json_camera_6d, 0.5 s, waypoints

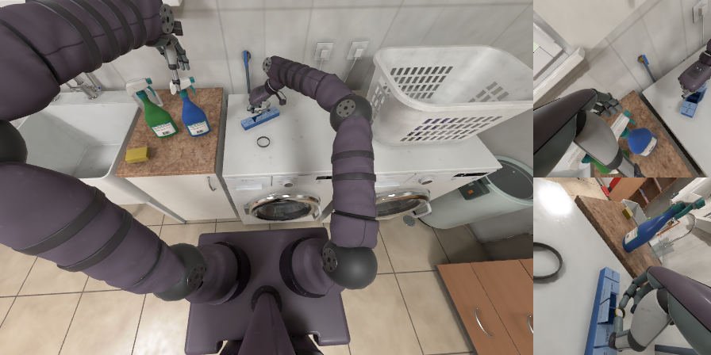R -37 -324 890, -3 24 97, -99 12 -5, 7, tips 16 23 121, 17 53 123, 7 36 68, -9 35 60, -23 34 54. L -279 -331 588, 0 49 87, 5 87 -49, 114, tips 15 24 137, 21 -109 141, 4 -109 141, -13 -110 136, -28 -111 118. Camera 667, 0 -49 -87
{"right": {"position": [-0.037, -0.324, 0.890], "rotation": [0.125, 0.963, -0.238, -0.992, 0.115, -0.055], "gripper": 0.007, "thumb": [0.016, 0.023, 0.121], "index": [0.017, 0.053, 0.123], "middle": [0.007, 0.036, 0.068], "ring": [-0.009, 0.035, 0.060], "little": [-0.023, 0.034, 0.054]}, "left": {"position": [-0.279, -0.331, 0.588], "rotation": [0.999, -0.046, 0.026, 0.053, 0.871, -0.489], "gripper": 0.114, "thumb": [0.015, 0.024, 0.137], "index": [0.021, -0.109, 0.141], "middle": [0.004, -0.109, 0.141], "ring": [-0.013, -0.110, 0.136], "little": [-0.028, -0.111, 0.118]}}

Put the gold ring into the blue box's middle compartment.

{"right": {"position": [-0.037, -0.314, 0.910], "rotation": [0.124, 0.964, -0.235, -0.992, 0.114, -0.055], "gripper": 0.000, "thumb": [0.016, 0.024, 0.121], "index": [0.018, 0.047, 0.121], "middle": [0.007, 0.036, 0.069], "ring": [-0.009, 0.034, 0.060], "little": [-0.022, 0.033, 0.054]}, "left": {"position": [-0.279, -0.331, 0.588], "rotation": [0.999, -0.046, 0.026, 0.053, 0.871, -0.488], "gripper": 0.114, "thumb": [0.015, 0.024, 0.137], "index": [0.021, -0.109, 0.141], "middle": [0.004, -0.109, 0.141], "ring": [-0.013, -0.110, 0.136], "little": [-0.028, -0.111, 0.118]}}
